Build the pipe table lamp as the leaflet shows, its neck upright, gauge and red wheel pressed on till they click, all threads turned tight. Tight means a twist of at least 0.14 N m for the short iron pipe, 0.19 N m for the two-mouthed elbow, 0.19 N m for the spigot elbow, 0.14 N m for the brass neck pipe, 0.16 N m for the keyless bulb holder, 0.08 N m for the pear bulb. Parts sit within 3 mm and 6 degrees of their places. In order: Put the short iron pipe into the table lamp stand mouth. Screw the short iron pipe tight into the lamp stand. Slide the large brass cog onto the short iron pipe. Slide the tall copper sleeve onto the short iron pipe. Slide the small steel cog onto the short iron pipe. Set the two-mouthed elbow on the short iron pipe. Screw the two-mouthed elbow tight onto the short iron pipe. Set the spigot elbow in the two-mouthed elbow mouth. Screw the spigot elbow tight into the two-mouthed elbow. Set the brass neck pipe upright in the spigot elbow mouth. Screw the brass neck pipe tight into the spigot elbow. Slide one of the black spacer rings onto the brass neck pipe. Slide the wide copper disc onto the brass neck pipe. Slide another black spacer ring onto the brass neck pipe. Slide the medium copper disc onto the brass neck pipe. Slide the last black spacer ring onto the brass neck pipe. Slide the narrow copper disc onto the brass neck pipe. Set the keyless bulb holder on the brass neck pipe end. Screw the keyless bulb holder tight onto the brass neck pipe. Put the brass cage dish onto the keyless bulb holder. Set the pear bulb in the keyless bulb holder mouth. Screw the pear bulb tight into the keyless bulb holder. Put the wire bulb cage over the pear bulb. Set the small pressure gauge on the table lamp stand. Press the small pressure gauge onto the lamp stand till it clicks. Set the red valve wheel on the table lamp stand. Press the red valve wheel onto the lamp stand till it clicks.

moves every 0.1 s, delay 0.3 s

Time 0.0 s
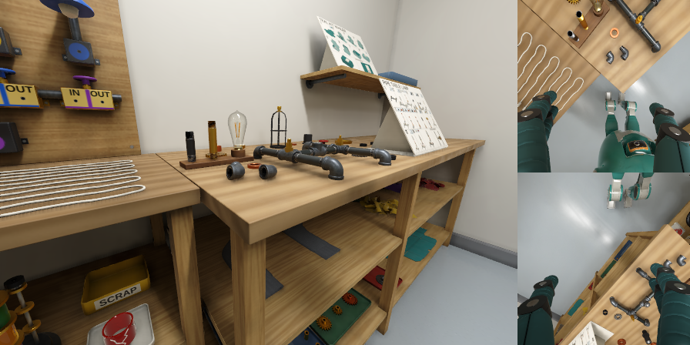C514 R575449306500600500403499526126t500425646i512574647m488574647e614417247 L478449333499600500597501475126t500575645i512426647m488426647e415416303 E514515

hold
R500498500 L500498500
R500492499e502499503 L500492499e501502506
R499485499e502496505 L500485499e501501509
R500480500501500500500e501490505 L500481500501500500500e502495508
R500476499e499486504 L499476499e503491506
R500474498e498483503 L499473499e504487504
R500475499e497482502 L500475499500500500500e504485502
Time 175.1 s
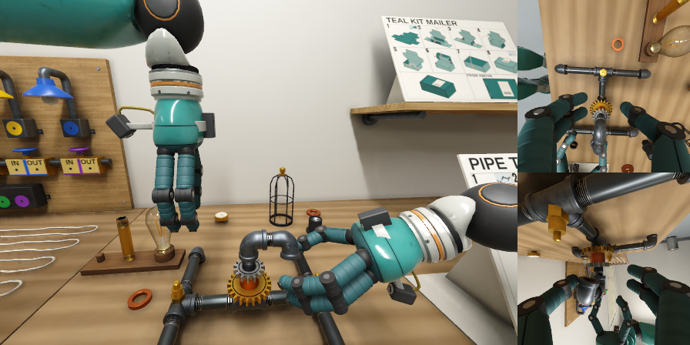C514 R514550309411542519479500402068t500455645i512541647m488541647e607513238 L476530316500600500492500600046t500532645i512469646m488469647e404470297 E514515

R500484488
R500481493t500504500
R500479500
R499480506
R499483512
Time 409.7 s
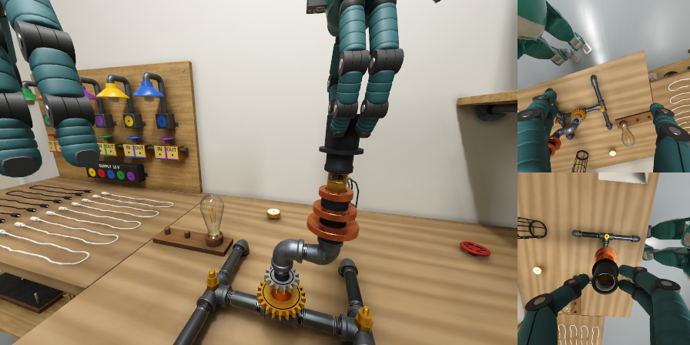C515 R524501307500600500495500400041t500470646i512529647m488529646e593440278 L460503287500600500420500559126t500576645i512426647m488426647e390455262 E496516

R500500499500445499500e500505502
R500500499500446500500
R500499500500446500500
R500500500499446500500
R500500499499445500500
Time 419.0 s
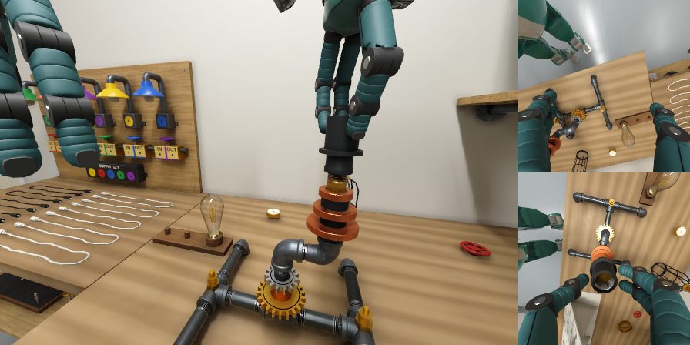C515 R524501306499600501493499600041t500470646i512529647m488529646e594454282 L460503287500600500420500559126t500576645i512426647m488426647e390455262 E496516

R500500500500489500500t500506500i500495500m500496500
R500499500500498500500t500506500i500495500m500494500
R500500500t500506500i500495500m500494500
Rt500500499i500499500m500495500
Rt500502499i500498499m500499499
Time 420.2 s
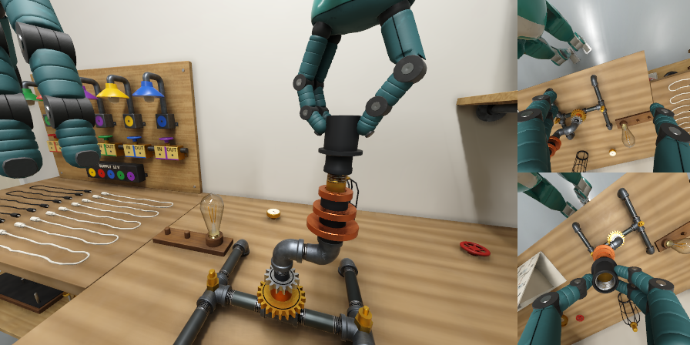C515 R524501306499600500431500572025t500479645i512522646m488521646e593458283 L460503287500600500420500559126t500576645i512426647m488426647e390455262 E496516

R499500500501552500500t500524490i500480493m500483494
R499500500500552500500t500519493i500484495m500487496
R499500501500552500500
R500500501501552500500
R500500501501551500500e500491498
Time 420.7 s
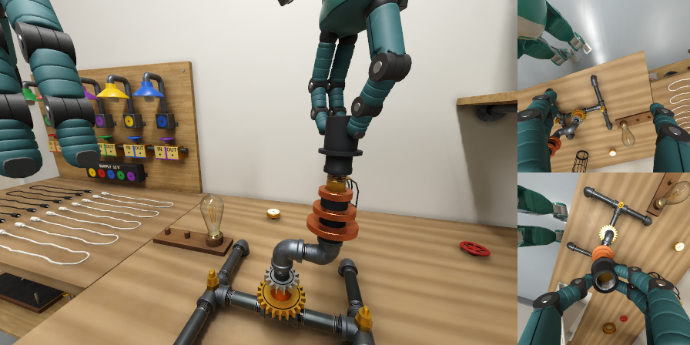C515 R524501306500600501493499600025t500480645i512522646m488521646e594454283 L460503287500600500420500559126t500576645i512426647m488426647e390455262 E496516

R500500501501551500500t500522491i500482494m500484495
R500500501501552500500t500524490i500480493m500482494
R500500501500552500500t500527488i500478492m500480493
R501500501500552500500m500481493
R501500501501552500500e500490497
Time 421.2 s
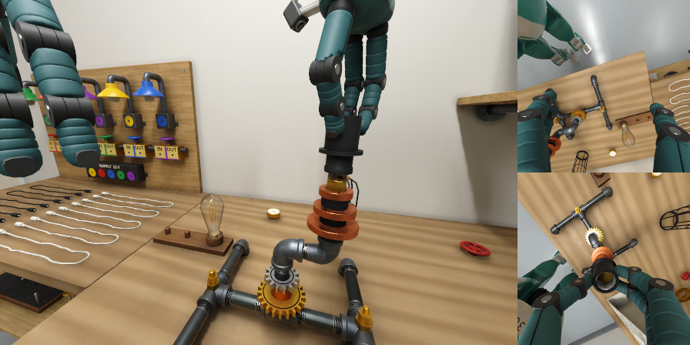C515 R523501306500600500578500563025t500479645i512522647m488521646e593450282 L460503287500600500420500559126t500576645i512426647m488426647e390455263 E496516

R501500501501552500500
R501500501500552500500
R501500501500551500500
R502500501501552499500
R502500500501552500500e500490496
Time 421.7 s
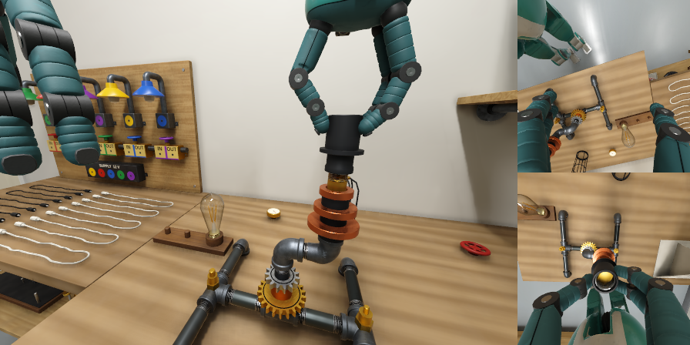C515 R523501306500600500596500471025t500479645i512522647m488520646e593446281 L460503287500600500420500559126t500576645i512426647m488426647e390455263 E496516

R502500500501551500500
R502500500500552500500
R502500500500552500500
R502500500501551500500
R501500500501552500500e499489495
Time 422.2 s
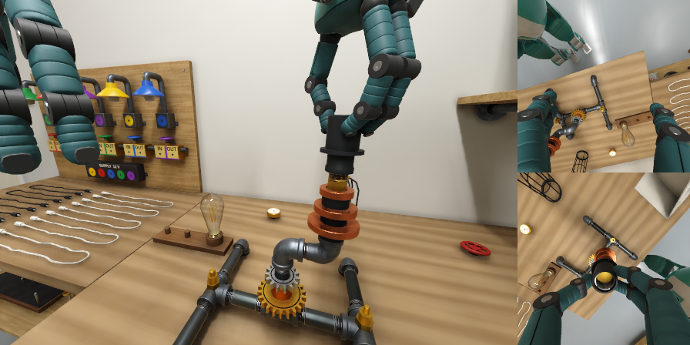C515 R523501307500600500531500405025t500479646i512521647m488520646e593442279 L460503287500600500420500559126t500576645i512426647m488426647e390455263 E496516

R500500499501549500500
R500500500500531500500
R499501501500512500500t500526488i500483493m500477492
hold
hold
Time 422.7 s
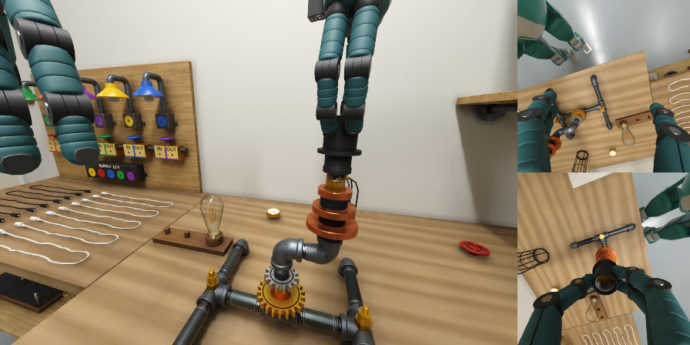C515 R524501306500600500442500419024t500480645i512519646m488523646e592438277 L460503287500600500420500559126t500576645i512426647m488426647e390455263 E496516

Rt500520491i500489495m500482494
Rt500507498i500496499m500494499
Rt500499500i500501500m500501500
Rt500498500i500502500m500502500
Rt500497500i500503500m500503500
Rt500497500i500503500m500504500
Rt500491500i500510500m500507500
Ri500512500m500504500
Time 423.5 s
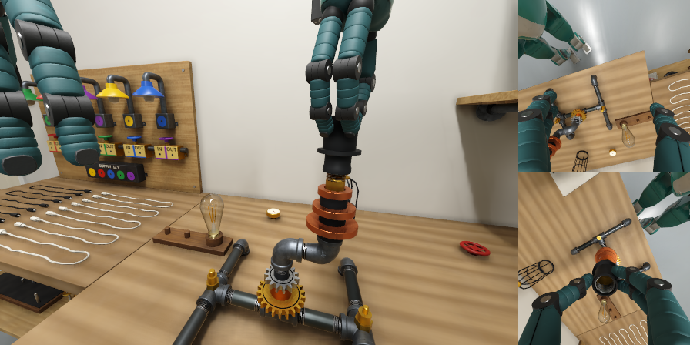C515 R524501306500600500433500426028t500477646i512520646m488525647e592437277 L460503287500600500420500559126t500576645i512426647m488426647e390455263 E496516

Ri500509500
Rt500498500i500503500
R500499500i500499500
R500493500
R500485500
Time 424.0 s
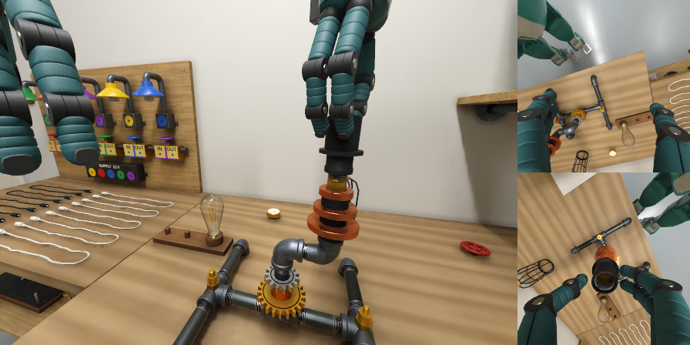C515 R524501307500600500433500425046t500468646i512532646m488531647e592437277 L460503287500600500420500559126t500576645i512426647m488426647e390455263 E496516

R500479499
R500477499500501500500t500496500i500504500m500504500
R500480500500503500500t500488500i500512500m500513500
R500486500500503500500t500480500i500520500m500520500
R500492500501502500500t500476500i500525500m500525500
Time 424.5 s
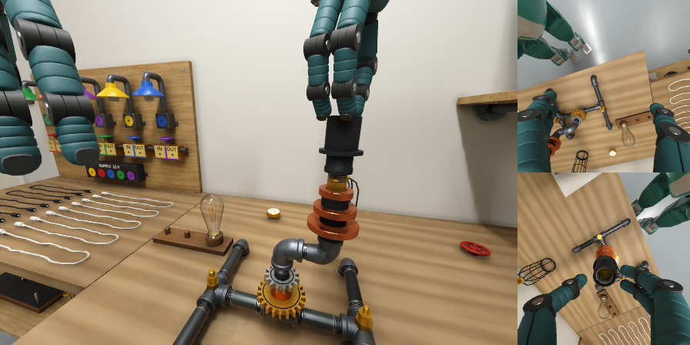C515 R524495306500600500434500425046t500468646i512531646m488531647e592435276 L460503287500600500420500559126t500576645i512426647m488426647e390455263 E496516

hold
Rt500490499
hold
hold
hold
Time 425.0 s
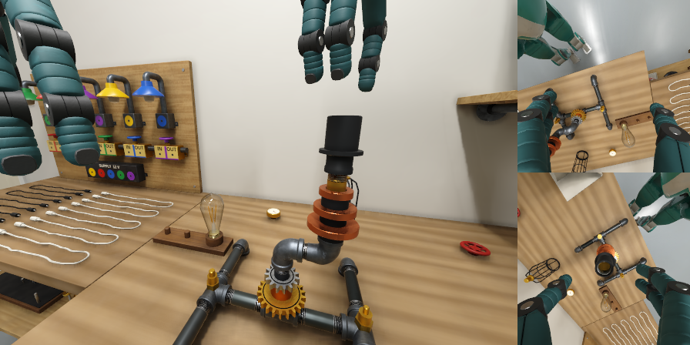C515 R524489306500600501431500428096t500443646i512556647m488556647e592433275 L460503287500600500420500559126t500576645i512426647m488426647e390455263 E496516

R500501500
hold
R500501501
hold
hold
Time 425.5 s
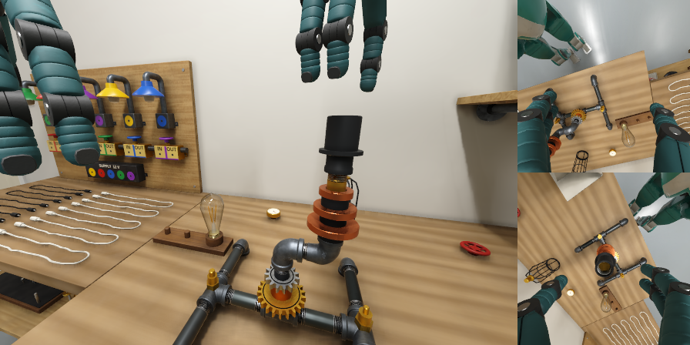C515 R524489306500600501431500428103t500439645i512560647m488560647e592433275 L460503287500600500420500559126t500576645i512426647m488426647e390455263 E496516

hold
B500500504
B500500516
B500500533
B501499549
B501499560
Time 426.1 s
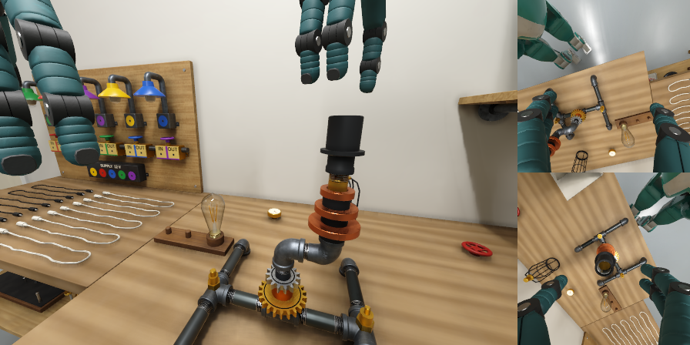C515 R524489307500600501431500428103t500439645i512560647m488560647e592433275 L460503287500600500420500559126t500576645i512426647m488426647e390455263 E496516

B501499566
B501499565
B501499560
B500500550
B500500535
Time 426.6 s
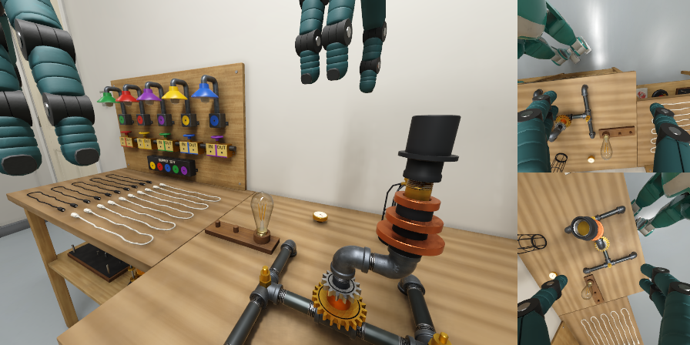C515 R524489307500600501431500428103t500439645i512560647m488560647e593433273 L460503287500600500420500559126t500576645i512426647m488426647e391455265 E496516

B500500518
hold
hold
hold
hold
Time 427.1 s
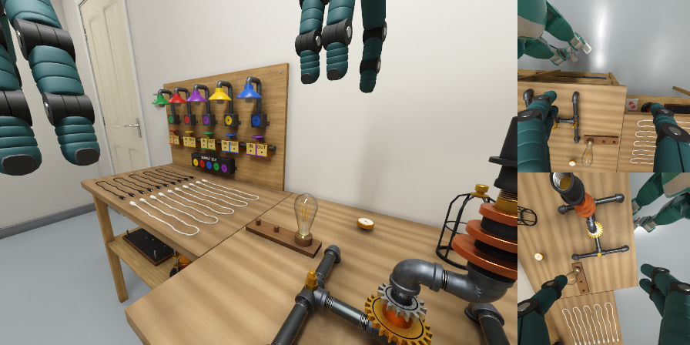C515 R524489307500600501431501428103t500439645i512560647m488560647e592433275 L460503287500600500420500559126t500576645i512426647m488426647e390455263 E496516

hold
B502500495
B508500482
B516500465
B523500450
B528499440
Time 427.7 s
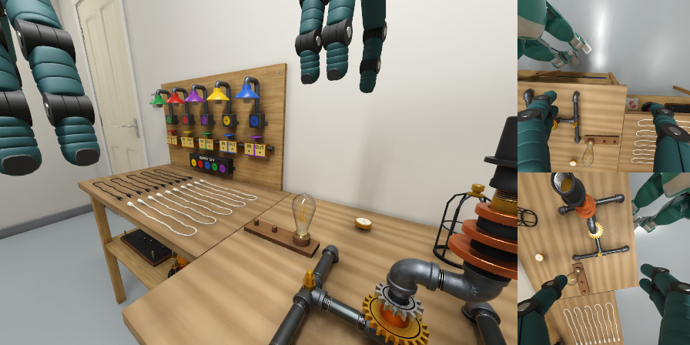C515 R524489307500600501431501428103t500439645i512560647m488560647e591433276 L460503287500600500420500559126t500576645i512426647m488426647e389455262 E496516

B530499435
B530499436
B527499442
B521499452
B514500467
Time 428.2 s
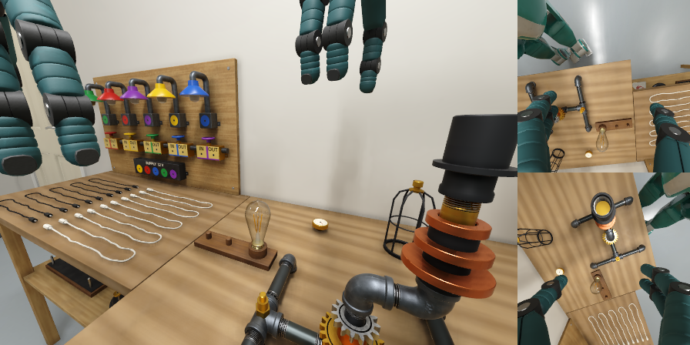C515 R524489307500600501431500428103t500439645i512560647m488560647e590433275 L460503287500600500420500559126t500576645i512426647m488426647e388455258 E496516

B507500485
hold
hold
hold
hold
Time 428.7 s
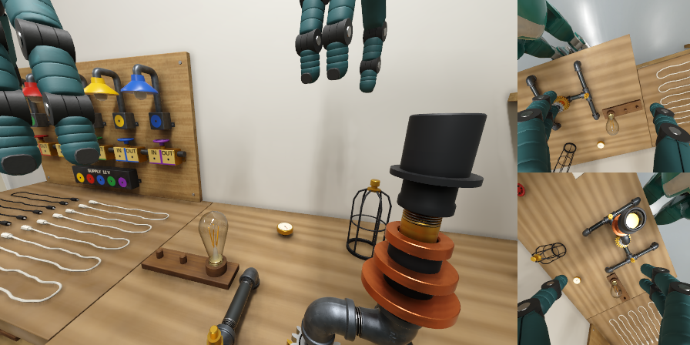C515 R524489307500600501431500428103t500439645i512560647m488560647e592433275 L460503287500600500420500559126t500576645i512426647m488426647e390455262 E496516

hold
hold
hold
R505497489
R511493478
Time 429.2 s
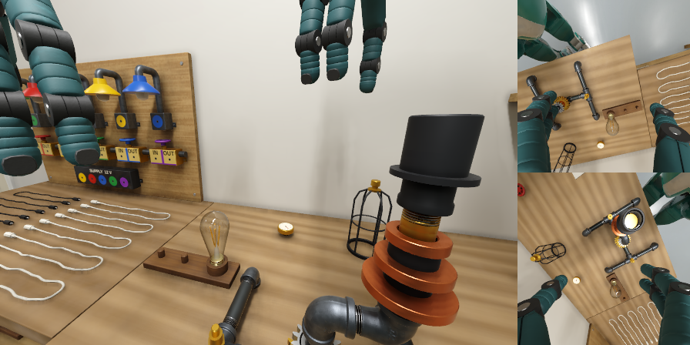C515 R524489307500600501431500428103t500439645i512560647m488560647e592433275 L460503287500600500420500559126t500576645i512426647m488426647e390455262 E496516

R517489466
R522486457500499500500
R524485451500493500500
R525485450499484500500
R525486450499469499500
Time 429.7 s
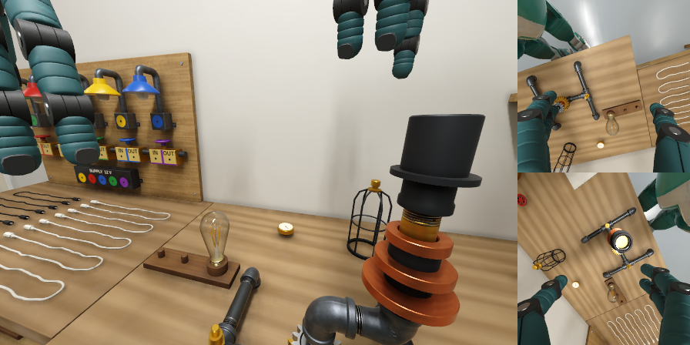C515 R529486295500600501431501428103t500439645i512560647m488560647e598431271 L460503287500600500420500559126t500576645i512426647m488426647e390455262 E496516

R525489452499456499500e527502473
R525498459498450499500e527506474
R526507466498449499500
R524520478499449499500
R520528490499452500500
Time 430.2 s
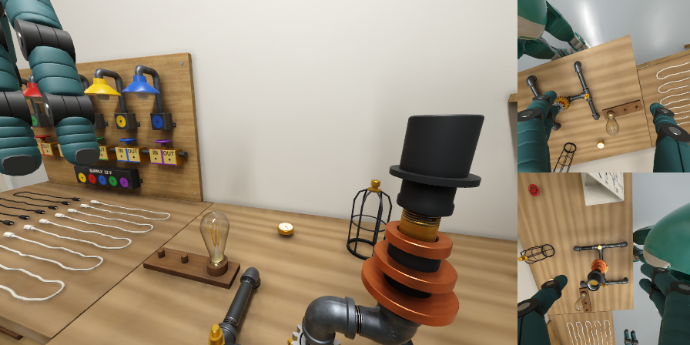C515 R542479269500600502476501403103t500439645i512560647m488560647e614430256 L460503287500600500420500559126t500576645i512426647m488426647e390455263 E496516

R512524497499466500500
R506514501499481500500
R502509502500487500500
R502508503500489500500
R503508503500489499500
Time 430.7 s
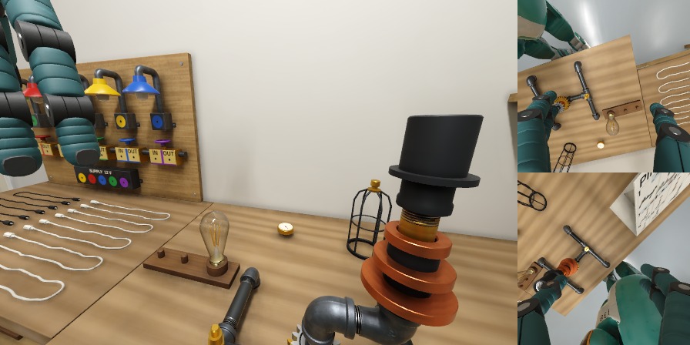C515 R552489261500600501552501415103t500439645i512560647m488560647e625438246 L460503287500600500420500559126t500576645i512426647m488426647e390455262 E496516

R503509502500489499500
R502509503500490500500
R502508503500490500500e503515507
R503508503500489500500e503530516
R504514505499484500500e503542521
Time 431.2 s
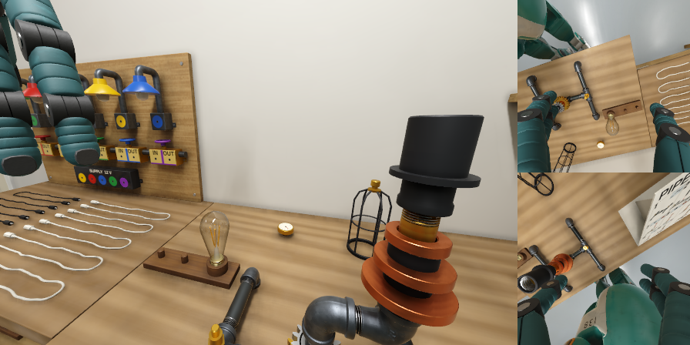C515 R554494262500600500569500428103t500439645i512560647m488560647e626441246 L460503287500600500420500559126t500576645i512426647m488426647e390455262 E496516

R504521509500477500500e503546519
R504524510500473500500e501543514
R505526511500472500500e502533506
R505536517500470500500e504527499
R506547524500469500500e504528497
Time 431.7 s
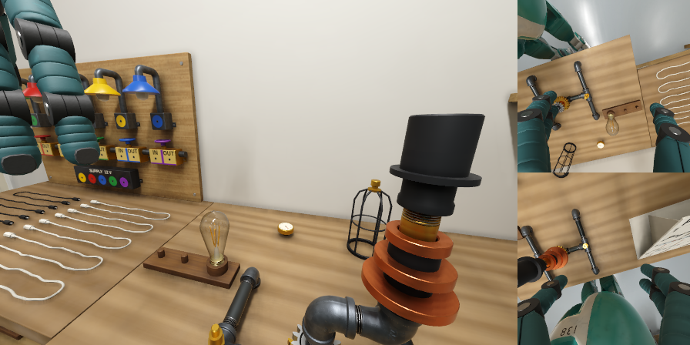C515 R556502265500600500588500453103t500439645i512560647m488560647e628457254 L460503287500600500420500559126t500576645i512426647m488426647e390455262 E496516

R509550528500480500500
R511552528500492500500
R514549528
R518548528
R524546527
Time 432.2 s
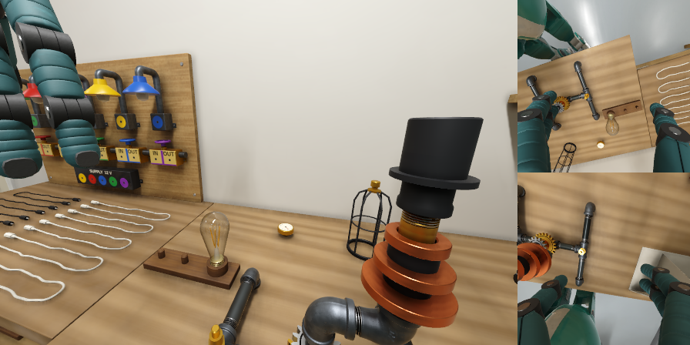C515 R560525277500600499600500497103t500439645i512560647m488560647e629474254 L460503287500600500420500559126t500576645i512426647m488426647e390455262 E496516

R529543526
R536539524
R541535523
R546529520
R550524517
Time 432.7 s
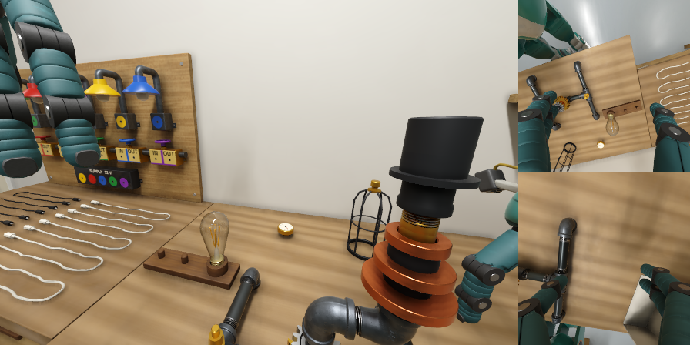C515 R572550292500600499600500498103t500439645i512560647m488560647e632485249 L460503287500600500420500559126t500576645i512426647m488426647e390455262 E496516

R554517513
R556513511
R557508509500500500500
R557505507
R558503506
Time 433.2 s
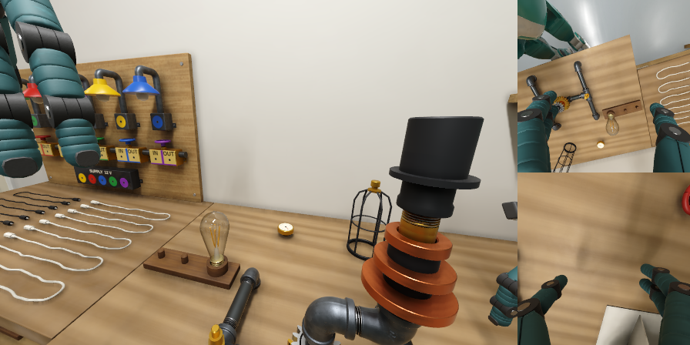C515 R600563301500600500600500498103t500439645i512560647m488560647e636484240 L460503287500600500420500559126t500576645i512426647m488426647e390455262 E496516

R558502505
R559502506501500500500
R558502506
R554502506
R549502505500500500500
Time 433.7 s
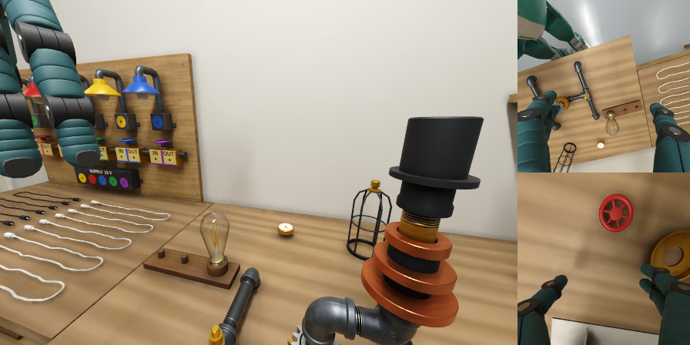C515 R631566304500600500600500498103t500439645i512560647m488560647e638481235 L460503287500600500420500559126t500576645i512426647m488426647e390455262 E496516

R538502504
R526501502
R513500501
hold
hold
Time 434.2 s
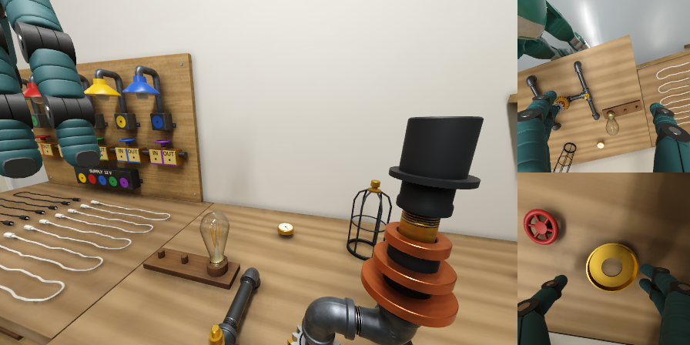C515 R657567306499600500600501497103t500439645i512560647m488560647e637485238 L460503287500600500420500559126t500576645i512426647m488426647e390455262 E496516

hold
R501501500
hold
R500505501
R500514503
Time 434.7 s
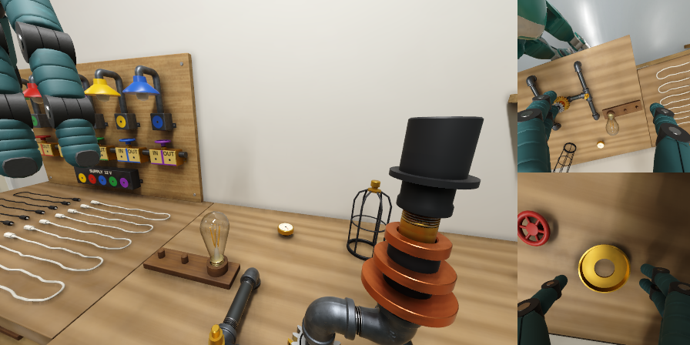C515 R659567306500600500600500498103t500439645i512560647m488560647e636486239 L460503287500600500420500559126t500576645i512426647m488426647e390455262 E496516

R500518503
R500516502
R500509500
R500504500
hold
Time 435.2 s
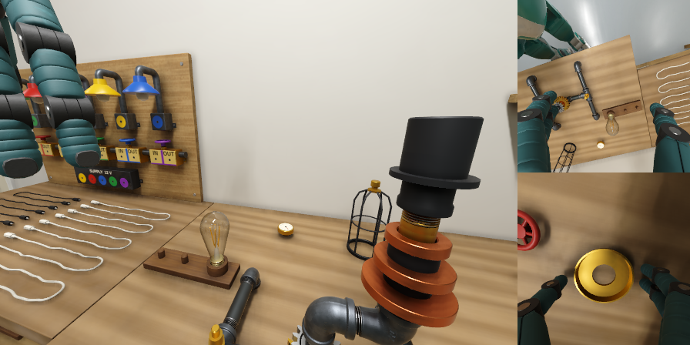C515 R659573307500600500600500497103t500439645i512560647m488560647e635490241 L460503287500600500420500559126t500576645i512426647m488426647e390455262 E496516

R500502500500500500500
hold
hold
R500500499
R500499499t500507500i500496500m500496500
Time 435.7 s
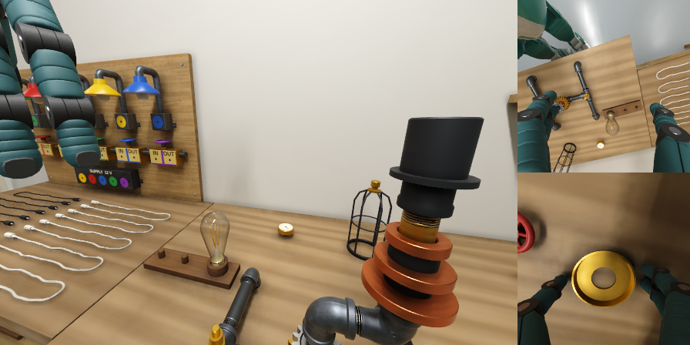C515 R659574307501600500600499497104t500439645i512560647m488560647e635491241 L460503287500600500420500559126t500576645i512426647m488426647e390455262 E496516

Rt500508500i500495500
Rt500506500i500495500m500495500
Rt500502500i500495500m500495500
Ri500495500m500495500
Ri500495500m500495500
Rt500502500i500495500m500495500
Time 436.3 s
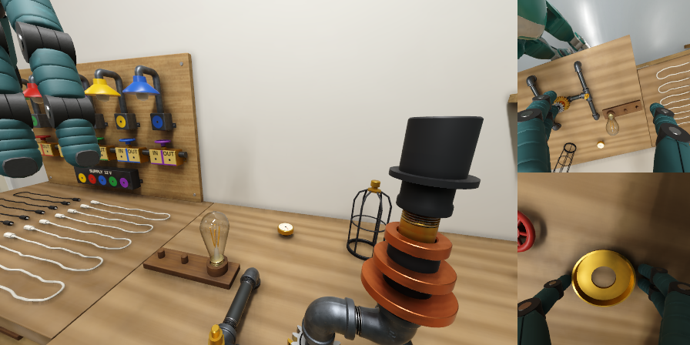C515 R659574307500600500600500497093t500446645i512556646m488556647e635490241 L460503287500600500420500559126t500576645i512426647m488426647e390455262 E496516

Rt500503500i500495500m500495500
Rt500504500i500495500m500495500
Rt500499500i500495500m500495500
Rt500503500i500497500m500497500
Rt500511500i500493500m500493500
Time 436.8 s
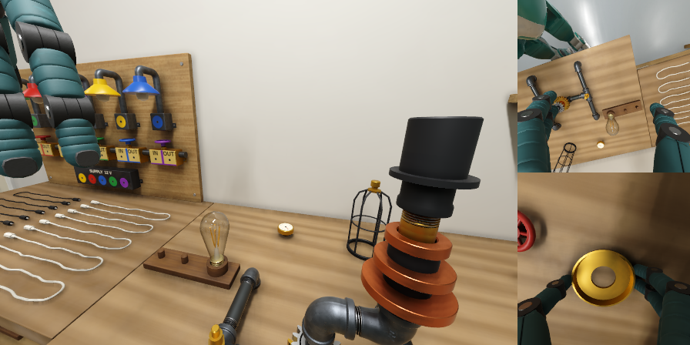C515 R659574307500600500600500497084t500447645i512548646m488549647e635491241 L460503287500600500420500559126t500576645i512426647m488426647e390455262 E496516

Rt500519500i500489500m500489500
Rt500518500i500487500m500488500
Rt500519499i500484499m500485499
Rm500484499
hold
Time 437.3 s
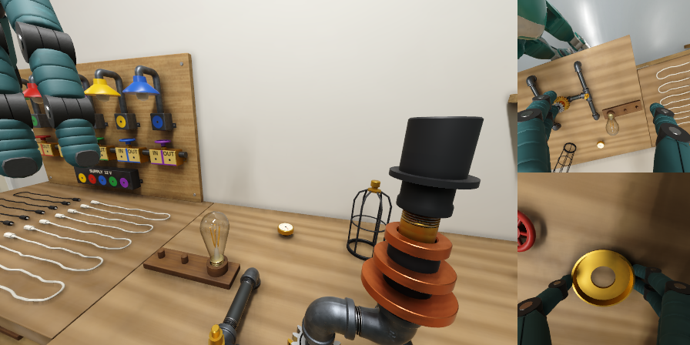C515 R659574307500600500600500497080t500450646i512547647m488548647e635491241 L460503287500600500420500559126t500576645i512426647m488426647e390455262 E496516

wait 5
R500499500
hold
hold
hold
R500493500 L492505506500498500500t500491500i500509500m500508500
R499487499 L483510513500494500500t500488500i500512500m500512500
R493487498500499500500 L474515521500489500500t500489500i500511500m500511500
R484490497500498500500 L468518526500486500500t500491499i500511499m500510499
R469494495500496500500 L464521529500482500500t500493500i500511500m500511500
R457497493500494500500 L462522531500479500500t500494500i500511500m500511500
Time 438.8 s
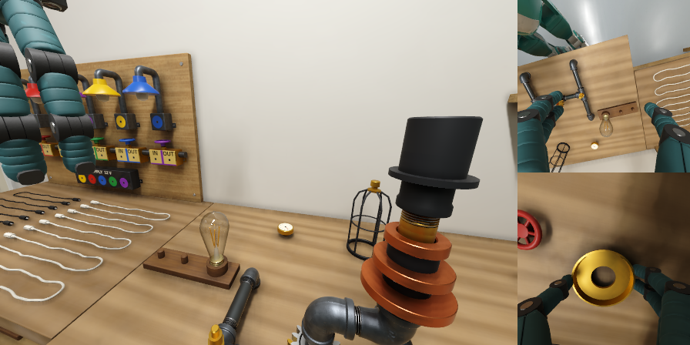C515 R659570307500600500600500498080t500450646i512547646m488547646e636489240 L455506291500600500416500554113t500566646i512436647m488436647e388456261 E496516

R447499491500492500500 L460523532500477500500t500494500i500512500m500512500
R443498491500491500500 L460522532501477500500t500493500i500505500m500504500
R441494494500490501500 L461522531501477500500t500492500i500505500m500504500
R442490497499489501500 L462522531501478501500t500492500m500504500
R444484503499488500500 L464521529500482501500t500502500m500502500
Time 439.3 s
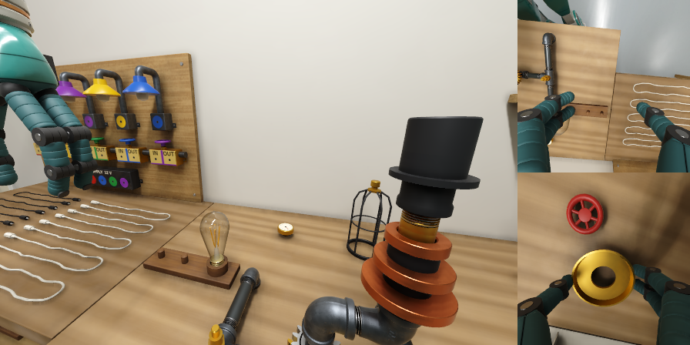C515 R637568304501600501600499508080t500450646i512547646m488547646e638482234 L435518307500600499402501520086t500555646i512453647m488452647e381462256 E496516

R445478508500487500500 L468519527500486500500t500499500i500506500m500506500e503506505
R449473512500487501500 L476514520501490500500t500497500i500501500m500501500
R450470515500487501500 L484509513501494501500t500499500
R453467518500487500500 L492504506t500495500i500502500m500502500
R456466519500486500500 L497501502500499500500t500497500i500499500m500499500
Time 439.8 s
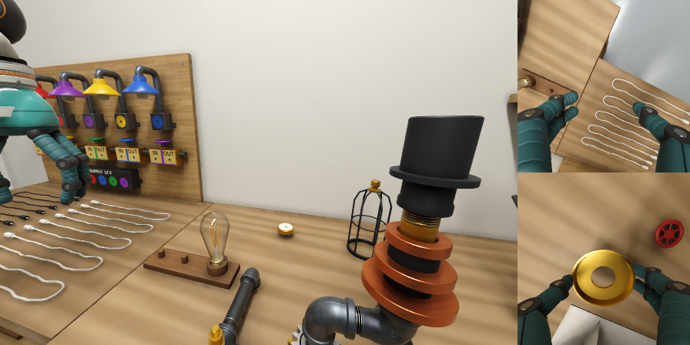C515 R607559305501600500595499530080t500450646i512547646m488547646e637481238 L416529323500600499401500486076t500550646i512457647m488457647e381467256 E496516

R458465521500486500500 Li500501500m500502500
R458463521499486500500 Li500498500m500499500
R458463520499485500500
R458462520500485501500
R458462518500486501500
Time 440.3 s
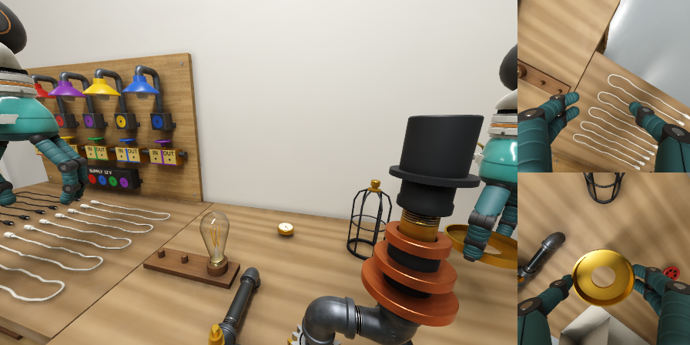C515 R582541315501600501585499553080t500450646i512547646m488547646e629484254 L412530325500600499402500482070t500545646i512458647m488457647e382468257 E496516

R458462516500487500500e469477531
R457461514500487500500e469467528
R457460513500487500500e467464524 L500500500
R456461510500488500500e465464521
R456460508501489500500e464464517
